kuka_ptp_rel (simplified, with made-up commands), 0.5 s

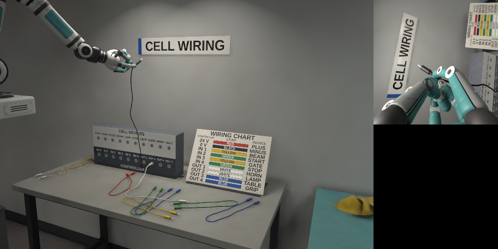R joints 33 3 134 -4 -32 -142, 575 -318 618, 83 -49 -26, 12 61 -78, 15, tips 0 29 98, 5 -4 142, -7 -11 122, -5 3 142, -26 -8 109. Torso joints 953. Base. Camera -720 -1227 643, 89 42 -20, 43 -90 1

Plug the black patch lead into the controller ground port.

PTP_REL {A1 0.07, A2 -0.83, A3 -0.18, A4 -0.25, A5 1.00, A6 0.23}
